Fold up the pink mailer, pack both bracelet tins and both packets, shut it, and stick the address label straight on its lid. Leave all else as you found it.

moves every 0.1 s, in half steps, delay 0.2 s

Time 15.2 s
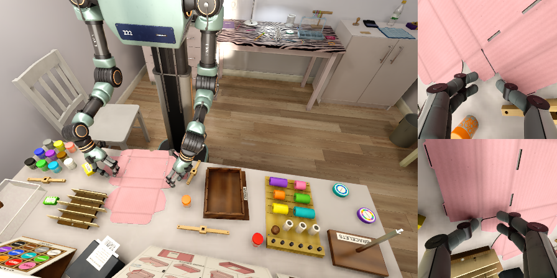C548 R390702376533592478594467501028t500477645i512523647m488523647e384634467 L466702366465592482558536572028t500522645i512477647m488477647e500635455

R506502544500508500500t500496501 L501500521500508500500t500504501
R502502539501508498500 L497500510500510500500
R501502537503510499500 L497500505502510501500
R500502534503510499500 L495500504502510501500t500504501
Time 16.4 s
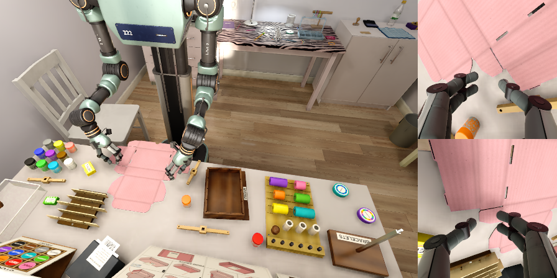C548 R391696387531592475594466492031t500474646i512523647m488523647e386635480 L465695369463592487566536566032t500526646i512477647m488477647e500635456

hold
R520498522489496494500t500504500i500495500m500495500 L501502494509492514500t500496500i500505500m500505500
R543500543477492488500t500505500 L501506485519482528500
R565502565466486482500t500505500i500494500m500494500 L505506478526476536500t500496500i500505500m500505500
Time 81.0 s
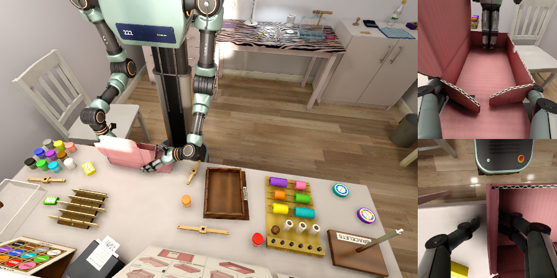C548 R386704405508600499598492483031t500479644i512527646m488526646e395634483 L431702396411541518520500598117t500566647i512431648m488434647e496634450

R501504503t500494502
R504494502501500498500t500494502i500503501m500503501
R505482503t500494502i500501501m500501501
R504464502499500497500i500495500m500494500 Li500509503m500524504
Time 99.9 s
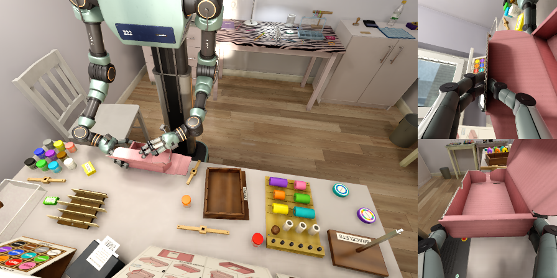C548 R407702401589544485483500401115t500434646i512567647m488566647e372634475 L437666376416526452508592538001t500508646i512489648m488490647e498632480

L528466533543500491500t500515500i500488499m500487500
L545468530522500496500t500521500i500482499m500480500
L567470523512500499500m500484500
L585474515512500499500t500510500
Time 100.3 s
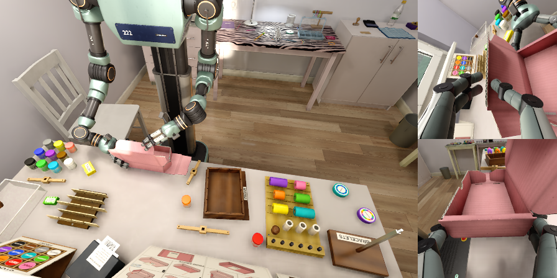C548 R407702401589544485484500401115t500434646i512566647m488566647e372634475 L442660382419544463513577563026t500522645i512479647m488479646e503632483

L598480506520500497500
L605484498525500495500
L587512498534500491500
L558550505546498486500
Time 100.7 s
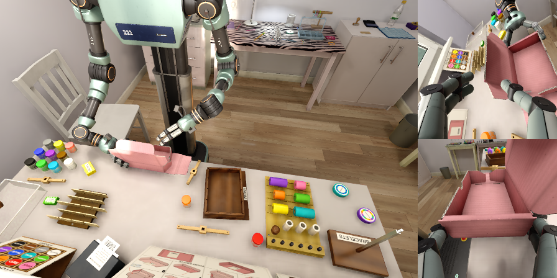C548 R407702401589544485484500401115t500434646i512566647m488566647e371634475 L462656384420551469514567572045t500531645i512470646m488469646e534626478

L523582512552496482500
L500598518553496480500
L486600518551496479500
L486600518550496478500
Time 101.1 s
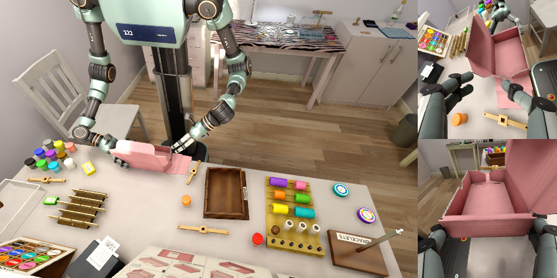C548 R407702401589544485484500401115t500434646i512566647m488566647e372634475 L469672386427567488519536591045t500531645i512470646m488469646e533628469

L488586514543498482500
L491566513534500486500
L495540509521500491500
L499516506
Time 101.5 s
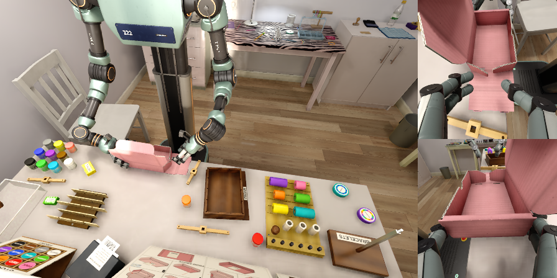C548 R407702401589544485484500401115t500434646i512566647m488566647e372634475 L467690389435576510520504598045t500531645i512470646m488469646e518633461

hold
hold
L499500502
L489518503
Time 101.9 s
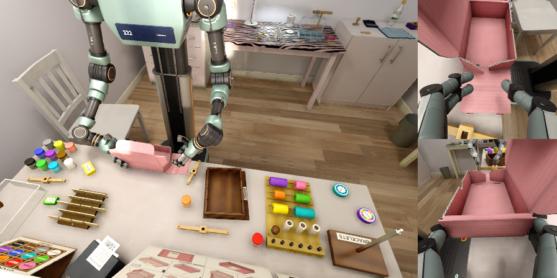C548 R407702401589544485484500401115t500434646i512566647m488566647e372634475 L467692390437577512520500598045t500531645i512470646m488469646e516634460

L479534505
L469536507
L464526508
L461514509
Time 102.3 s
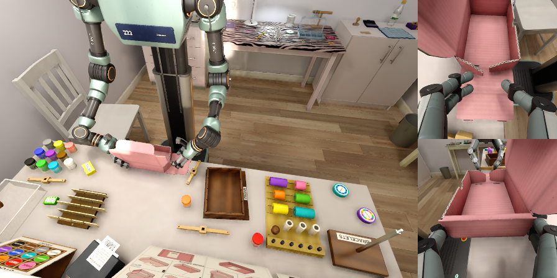C548 R407702401589544485484500401115t500434646i512566647m488566647e372634475 L463698391437576513520500598045t500531645i512470646m488469646e511634460

L460504511
L460500511
L463500510
L477498506
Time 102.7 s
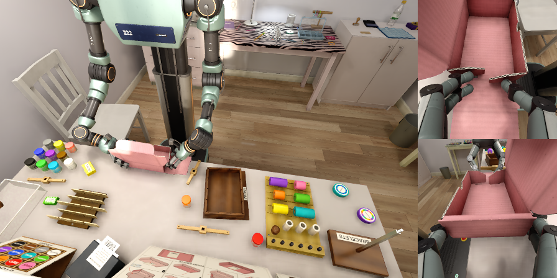C548 R407702401589544485484500401115t500434646i512566647m488566647e371634475 L455700392437577512520500598045t500531645i512470646m488469646e504635461

hold
R504498502500500500500 L497498501500500500500
Li500499501
hold
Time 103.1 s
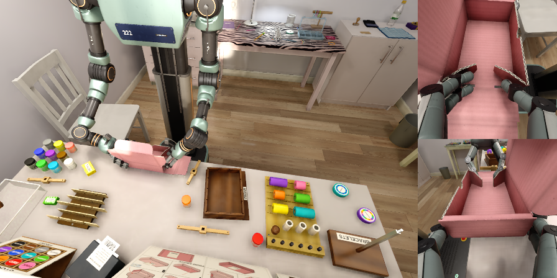C548 R406702401589544485483500402115t500434646i512566647m488566647e371634476 L452700393437577512519500598045t500531645i512470646m488469646e501635462

Lt500501501
Li500499500
hold
hold
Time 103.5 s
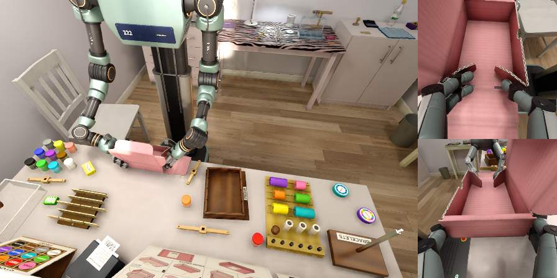C548 R406702401589544484483500402115t500434646i512566647m488566647e371634476 L452700393437577512519500598045t500532646i512470647m488469646e501635462

L494498503t500507500i500492500m500494501
L487498504t500518499i500481499m500486500
L481498506t500521499i500478499m500485500
L482498504t500520498i500479498
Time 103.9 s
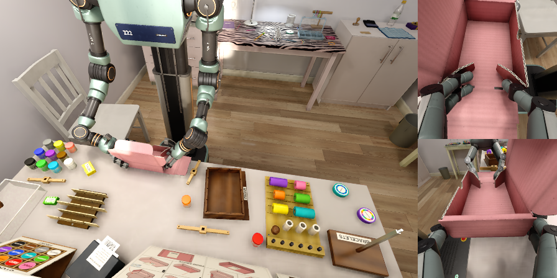C548 R407702401589544484482500402115t500434646i512566647m488566647e371634476 L451700393437577512519500598055t500537646i512465647m488464647e500635462

L484498505t500517499i500481498
L487500504t500516498i500481497
L486500506i500480497
L487500504t500515498i500479497
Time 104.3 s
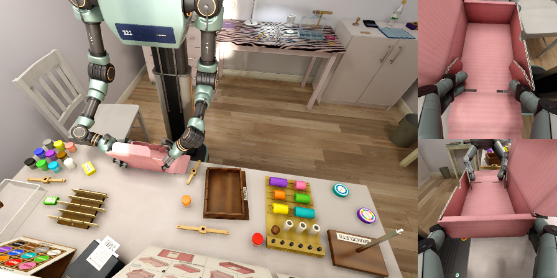C548 R405702401588544485483500401117t500432646i512567647m488566647e371634476 L449700394437577512519500598071t500545645i512459647m488455647e499635462

L487498504i500478497m500498500
Lt500515498i500477497
Lm500497501
Li500476496m500497500
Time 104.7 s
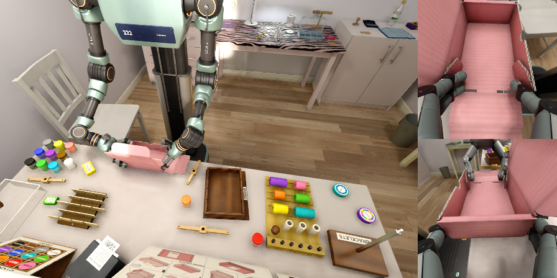C548 R405702401588544485483501401118t500432645i512568646m488566647e370634476 L448700394437577512519501598073t500546645i512459647m488455646e498635463

Lt500516498i500475496m500497500
Lt500516499i500475496
Li500474496
Lm500497500
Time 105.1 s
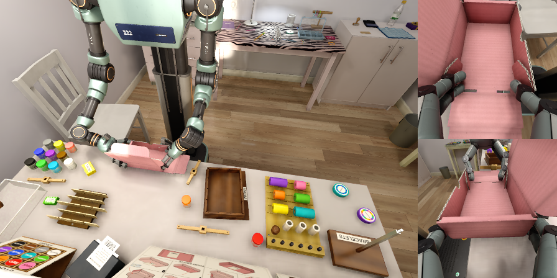C548 R405702401588544485483501401118t500431645i512568646m488566647e370634476 L448700394437577512520501598074t500547645i512457647m488454647e498635463

Rt500525504m500482503 L489500503t500516498i500473495
hold
Lt500511499i500482497m500499500
L494486503t500494500i500504500m500510500
L499470502t500489500i500510500m500512500
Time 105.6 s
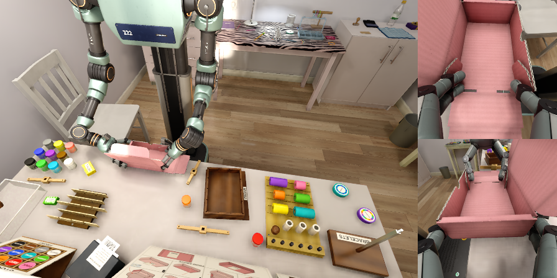C548 R405702401588544485483500401119t500431645i512568646m488566647e370634476 L448700394437577512520500598075t500547646i512456647m488454647e498635462

L514456498t500489500i500511500m500512500
L533446497498500499500t500488500i500512500m500512500
L547452504481508497500t500488500i500512500m500512500
L553466519460518495500t500494498i500505498m500505499
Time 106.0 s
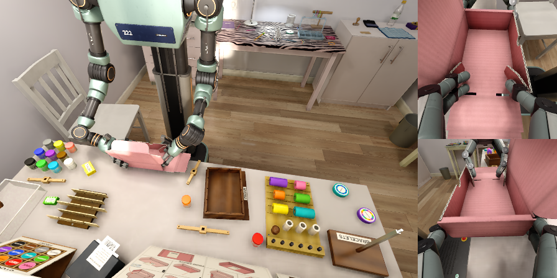C548 R407702401589543485483500401115t500433646i512565647m488565647e371634475 L450693393437577512519501598053t500536646i512466647m488465647e501635464

L550480530446524495500t500485495i500513496m500512497
L543492534439526495500t500497500i500503500m500504500
L539498534439526495500t500494499i500505499m500505499
L537502533439524495500t500504502i500497501m500498501
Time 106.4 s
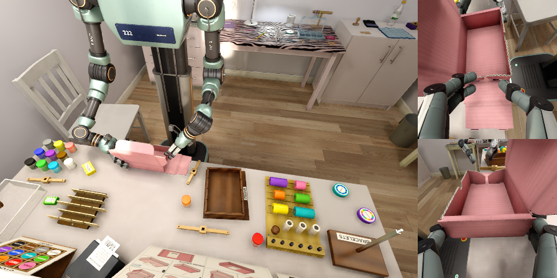C548 R407702401589544485483500401115t500433646i512565647m488565647e372634475 L460687397440580497532527591027t500522643i512479645m488477645e511632479

L539502534437526495500t500502501i500498501m500499501
Ri500481503 L539502534437526495500
L536502530442524495500t500501501
L534502526448520496500
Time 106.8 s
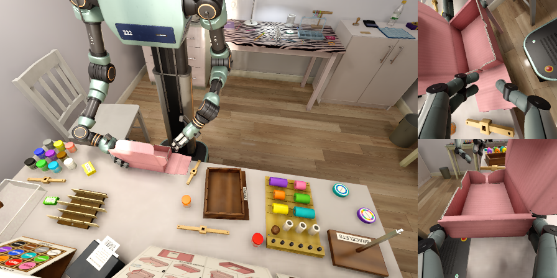C548 R407702401589544485483500401115t500433646i512565647m488565647e371634475 L467688402440577476546557568028t500523645i512478646m488477646e518626492

L520502517466514496500
L509500509
hold
L500498500
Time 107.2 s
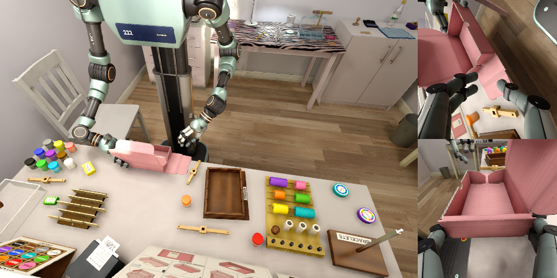C548 R407702401589544485483500401115t500433646i512565647m488565647e371634475 L473688407438567459557574536030t500524646i512477647m488477647e528617502

L500500500
L499518502
L499542502
L499556502
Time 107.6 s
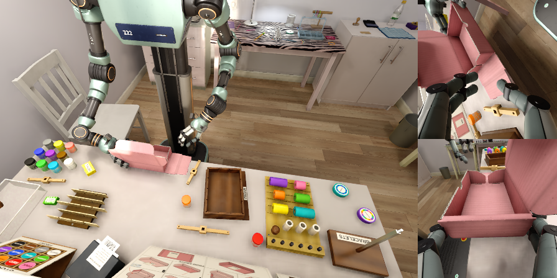C548 R407702401589544485483500401115t500433646i512565647m488565647e371634475 L473688407438567459557574536030t500524646i512477647m488477647e527618501

L499560502
L495558497
L494552490
L493534478
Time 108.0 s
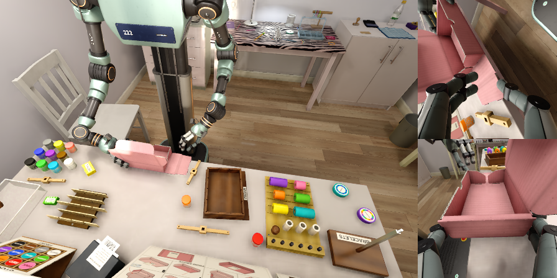C548 R407702401589544485483500401115t500433646i512565647m488565647e372634475 L473700407438567459557574536030t500524646i512477647m488477647e522622498

L492514469
L492494469500502500500
L493482474500506500500
L496466482500514500500
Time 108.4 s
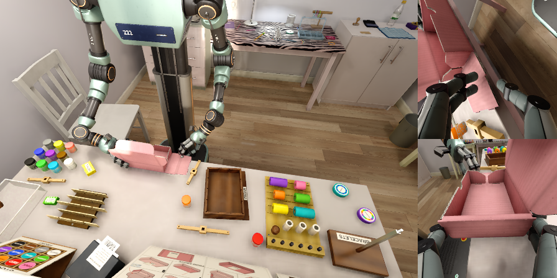C548 R407702401589544485483500401115t500433646i512565647m488565647e372634475 L471706402438567459557574536030t500524646i512477647m488477647e519626492

L496454491500522500500
L495442493498530499500
L492438489499538497500
Rt500525504m500482503 L486440488498540499500
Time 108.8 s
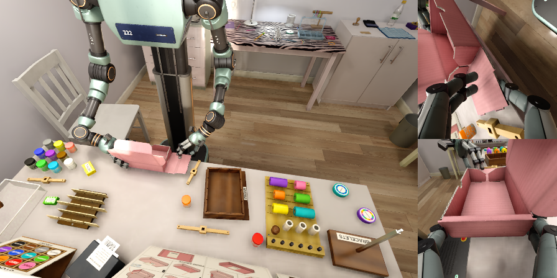C548 R407702401589544484483500402115t500433646i512566647m488565647e371634475 L470699399434567467561574529030t500524646i512477647m488477647e523626488

L476442490497540501500
L463448494498538504500
R501500503 L453458496500534504500t500498499
L443468497502530505500t500497499
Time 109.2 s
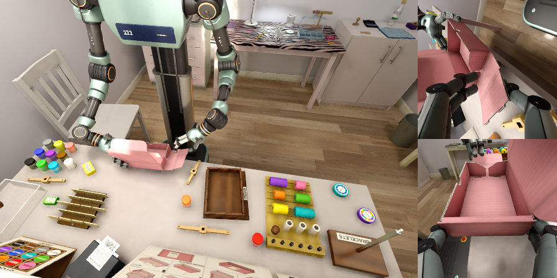C548 R407702401589543484482500402115t500434646i512566646m488566647e371634475 L466687397427567485567574510032t500526646i512477647m488477647e525629480

L439476500503528506500
L442484499503526508500t500497499
L449494498503522508500t500496499
L488492489502520501500
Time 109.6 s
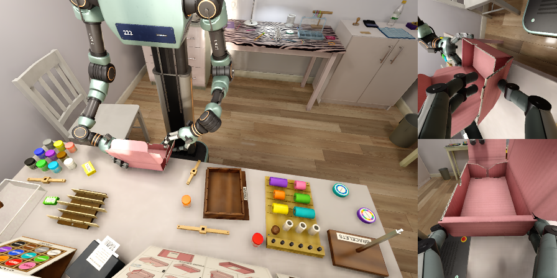C548 R407702401589543484482500402115t500434646i512566646m488566647e371634475 L455681397424565502565576497031t500525646i512477647m488477647e513633472

L534484477499518493500
L572488470498512487500
L594498470498506487500
L602508477498504487500
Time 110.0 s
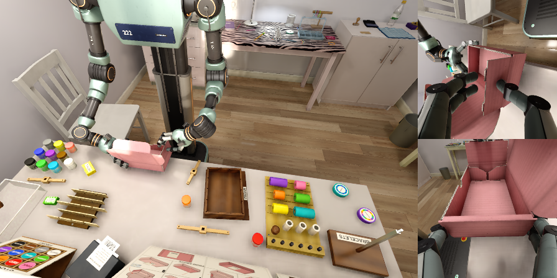C548 R406702401589543485483500401115t500434646i512566646m488566647e371634475 L454680395425565512564576489029t500523645i512477647m488477647e512634465

L601510480498502487500t500501501
L584510485498500490500t500502501
Rt500523503i500479504 L565508489497498492500
L537504494498500495500
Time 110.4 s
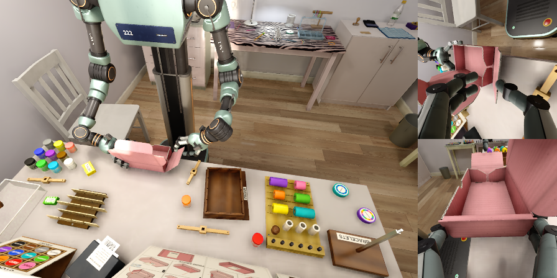C548 R407702401589544485483500401115t500434646i512566646m488566647e372634476 L477681388432572514571569486029t500523645i512477647m488477647e532629458

hold
hold
hold
hold
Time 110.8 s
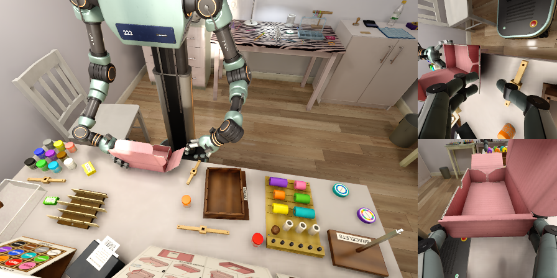C548 R407702401589544485483500401115t500434646i512566647m488566647e372634476 L483682387434574513573567485030t500524646i512477647m488477647e535627457

hold
L498500504
hold
hold
hold
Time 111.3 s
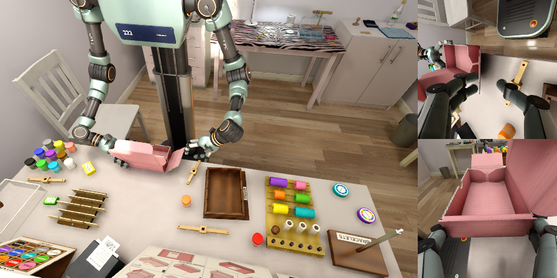C548 R407702401589544485483500401115t500434646i512566647m488566647e372634475 L483682387434574513573567485030t500524646i512477647m488477647e535628457

L494524499t500503500i500497500m500497500
L488548496
L486560497i500498500m500498500
L484558501
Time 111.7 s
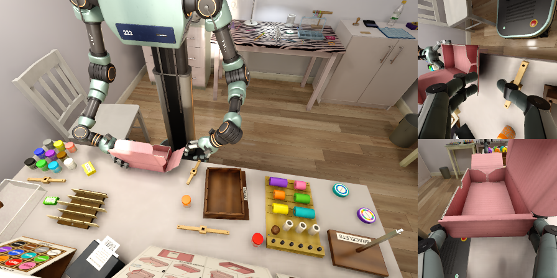C548 R407702401589544485483500401115t500434646i512566647m488566647e372634475 L482687387434574513573567485034t500526646i512475647m488475647e531629456

L471540508500500500500
L455516513501500503500
L448492513502500510500
L448480513502500517500
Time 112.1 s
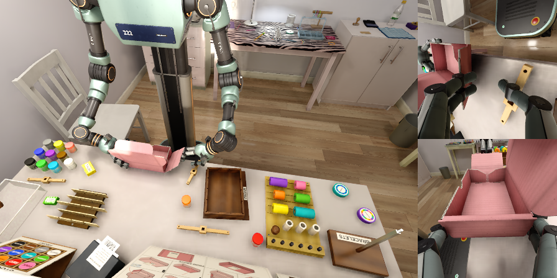C548 R407702401589544485483500401115t500434646i512566647m488566647e372634476 L476696387433573514572568486035t500527646i512475647m488475647e524632456

L446480513503500520500
L444486512504500522500
L443496513504500522500
L443502513505500521500
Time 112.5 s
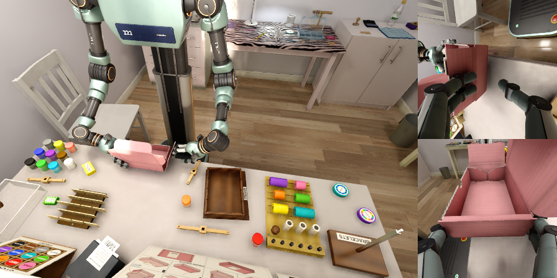C548 R407702401589544485483500401115t500434646i512566647m488566647e371634475 L465692390424564515562577487035t500527646i512475647m488475647e518633457

L451502513502500505500m500499500
L461498509498500490500
L474498507497500489500i500496501m500496501
Lm500495502
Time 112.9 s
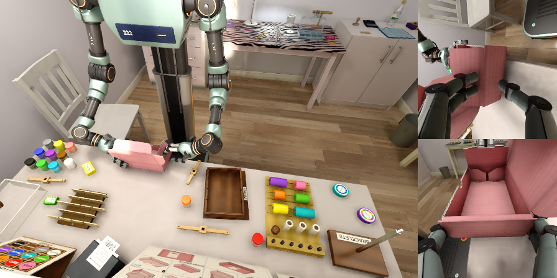C548 R406702401588544485483500401115t500434646i512566647m488566647e371634476 L455693392421559516558581488032t500527646i512478645m488478645e511634458

L498500504499500497500i500495502m500495502
hold
Li500497501
hold
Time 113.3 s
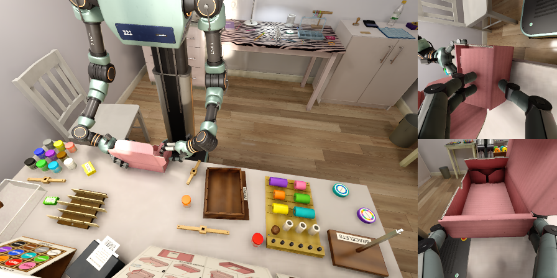C548 R406702401588544485483500401115t500434646i512566647m488566647e371634476 L453692392422561516560579488036t500527646i512474647m488474647e510635459

R504496500 L501500503499500497500t500503500i500496500m500495500
R514496498 L508500502498502487500
R526498498 L516500499496502478500t500502500i500499499m500495500
R538498497 L526500498494500472500
R545498496 L532502499493498469500
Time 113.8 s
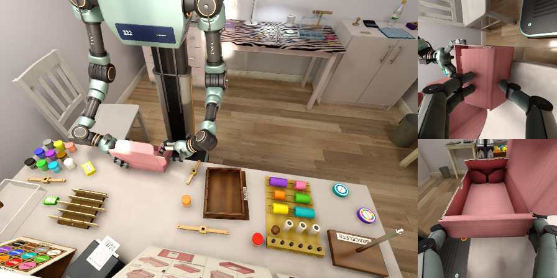C548 R408702401588544485483500401115t500434646i512566647m488566647e373634476 L454693392426565516564576487041t500529646i512471647m488471647e509635459

R550496495 L538506497493500469500
R551496493 L540510496493500469500i500500501m500502500
R549498492 L541514494494500472500m500503500
R547498493 L540516496495500475500
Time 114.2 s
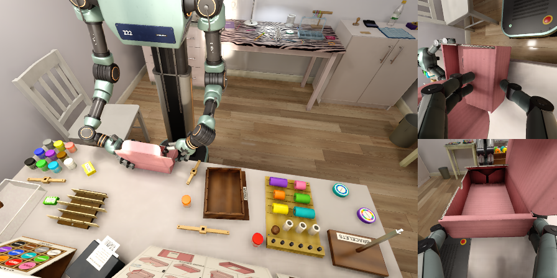C548 R417702400588544485483500401115t500434646i512566647m488566647e379635475 L461694391440579512578561484042t500529646i512472646m488469647e509635462

R541498494 L536518496496500478500
R531498496 L528518499495500479500
R519498499 L515516501495500479500
R509498500 L504514502495500479500
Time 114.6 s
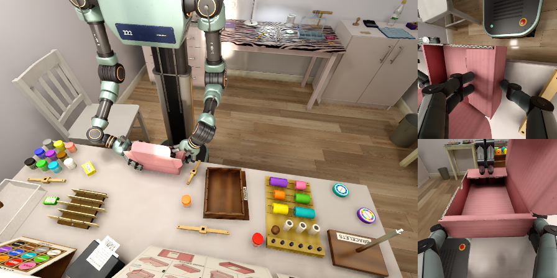C548 R425702398589544485483500401115t500434646i512566647m488566647e384635475 L468697390453587510586548482041t500529646i512472647m488471647e509635462

L498510504497500485500
L498506504m500501500
hold
hold
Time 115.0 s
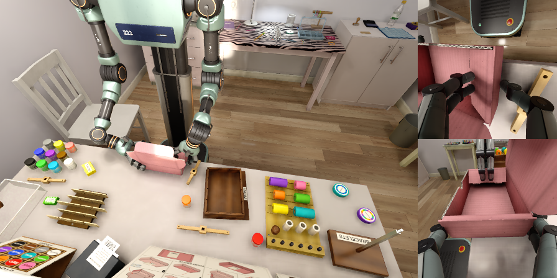C548 R427702398589544485483500401115t500434646i512566647m488566647e385635474 L470700390464593507591536481040t500529646i512472647m488472647e504635463

hold
hold
Rt500512503i500489503m500491502 L499506502498500486500t500494500
Rt500499500i500500501m500500501 L499510502494500472500
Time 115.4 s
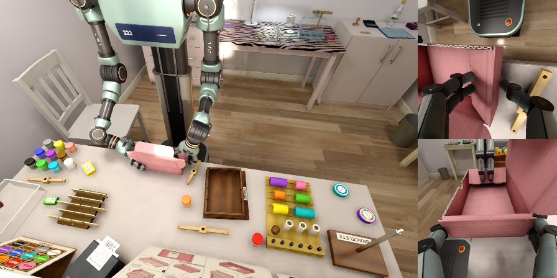C548 R427702398589544485483500401115t500434646i512566647m488566647e385635474 L470700390465593507591536481040t500529646i512472647m488472647e504635463

Rt500499500i500501500m500501500 L499510502492500469500t500494500
Rt500498500i500502500m500502500 L501508503493500469500t500499500i500501500
Rt500497500i500503500m500503500 L504506502496500478500t500495498i500505499m500505499
Rt500493499i500507499m500508498 L504504502497500485500
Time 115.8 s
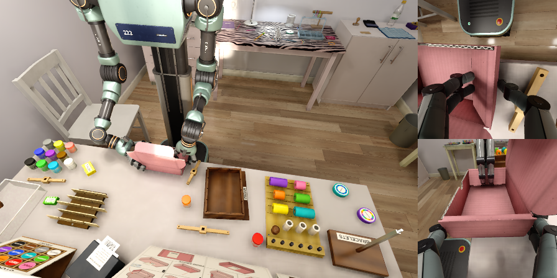C548 R427702398589544485483500401120t500431646i512569646m488568647e385635474 L470701390481598503596520480035t500523646i512472647m488472647e493634466

Rt500493499i500509498m500508498 L506502501497500492500t500495498i500505499m500505499
Rt500493498i500506498m500506498 L509500500498500495500
L509500500t500496499i500504499m500504499
Rt500499499 L507498499499500497500t500496499i500505499m500504499
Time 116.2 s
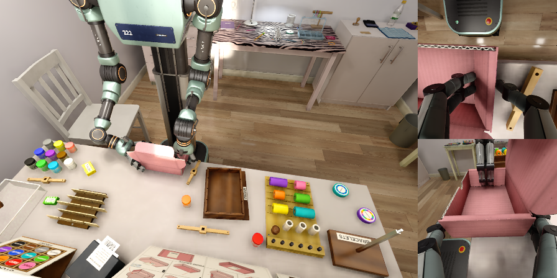C548 R427702398589544485483500401126t500423645i512577645m488576646e385635474 L471702390490599502597510479029t500520644i512475646m488475646e490634467

Rm500501499 Lt500495499i500505499m500505499
Lt500494499i500506499m500505499
Lt500493498m500506499
Lt500492498i500507499m500507499
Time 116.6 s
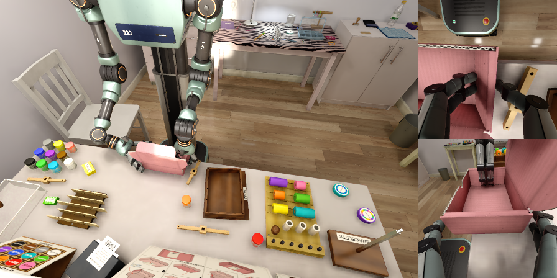C548 R427702398589544485483500401126t500422643i512578644m488577645e385635474 L473702389492600502597509479026t500519644i512476646m488476646e490634466

Lt500492497i500508498m500507498
Lt500492497i500508498m500507498
L502500501t500491497i500509498m500508498
L502500501503500511500t500490497m500509498
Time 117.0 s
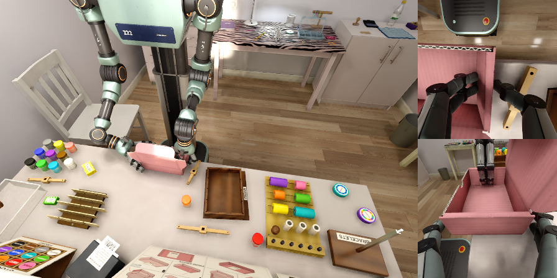C548 R427702398589544485483500401126t500422643i512578644m488578644e385635474 L473702389492600502597509479021t500516644i512478646m488479646e490634466

L502502501506500523500t500489496i500510497
L504502500507500531500t500489496i500511497m500510497
L506500501506500532500t500488495i500512496m500511496
L506500501506500532500i500513496m500512496
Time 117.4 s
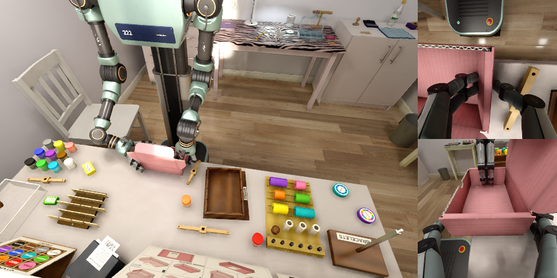C548 R427702398589544485483500401126t500422643i512578644m488578644e385635474 L472703389482598504596519480018t500514644i512479646m488480646e498635464

L504500502507500531500
R499498502 L504500502504500522500t500487495i500514495m500514496
L502498501502500514500
L501498503501500507500t500485494i500515495m500515495
